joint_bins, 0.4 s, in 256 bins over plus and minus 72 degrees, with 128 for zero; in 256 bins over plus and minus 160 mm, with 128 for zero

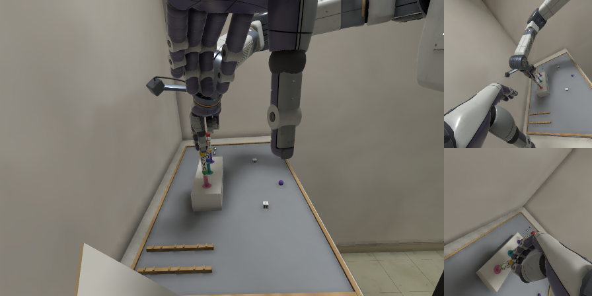R joints 83 28 -100 92 60 -106 141, 564 -185 189, 0 1 -100, 25 -97 -1, 2, tips 14 38 124, 24 57 126, 6 53 125, -10 43 56, -22 42 51. L joints 42 49 -24 120 88 -75 -15, 479 151 363, 11 -23 -97, -40 88 -26, 96, tips 15 12 123, 21 -106 124, 4 -106 125, -13 -107 122, -28 -104 102. Torso joints 851. Base. Camera 493 349 408, 3 -92 -39, -100 -1 -7

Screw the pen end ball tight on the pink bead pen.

136 118 115 105 161 128 161 0 128 128 128 128 127 128 128 129 129 128 128 128 128 128 128 128 128 128 128 128 128 128 255 128 128 128 128 128 128 128 128 128 128 128 128 128 128 128 130 128 128 128
